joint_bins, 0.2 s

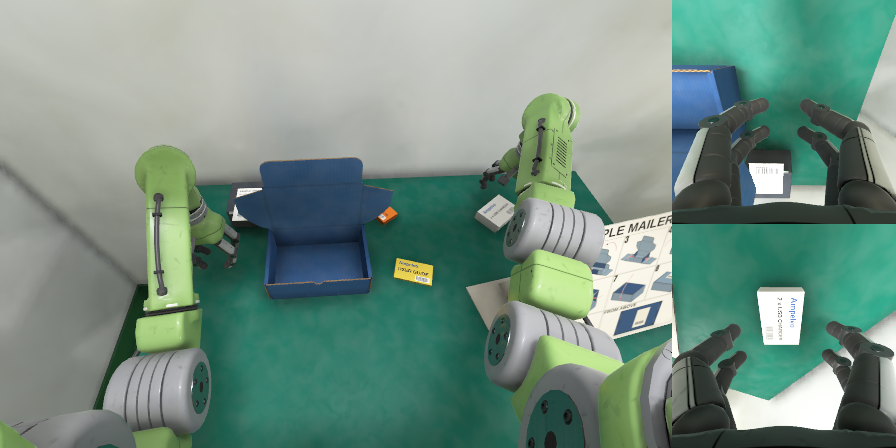R joints 26 43 38 16 30 -107 -29, 645 -489 107, 10 -14 -99, 80 61 0, 95, tips 18 -56 146, 18 55 147, -18 55 147, -18 -56 147. L joints 6 -24 92 49 68 -157 -28, 472 237 133, 0 1 -100, 0 100 1, 34, tips 19 25 147, 18 -25 147, -18 -25 147, -18 25 147. Torso joints 681. Base. Camera 108 -5 719, 60 -3 -80, -5 -100 0

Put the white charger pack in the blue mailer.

130 137 109 127 120 145 123 193 128 128 128 128 128 128 128 128 128 128 128 128 128 128 128 128 128 128 128 69 128 128 128 128 128 128 128 128 128 128 128 128 128 128 128 128
